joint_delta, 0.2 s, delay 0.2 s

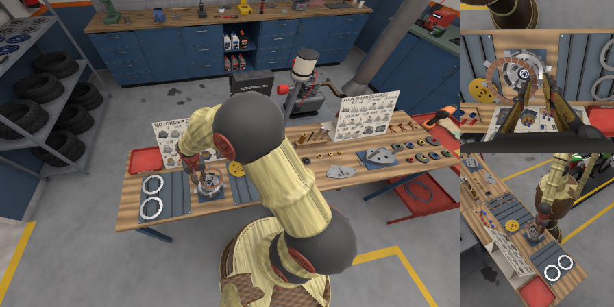R joints -32 7 36 102 -1 35 32, 443 260 139, 1 -1 -100, -3 100 -1, 25. Torso joints 321. Base. Camera 46 181 925, 55 -11 -83, -20 -98 0

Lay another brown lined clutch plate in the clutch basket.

R484545521476512456522494 B500500500
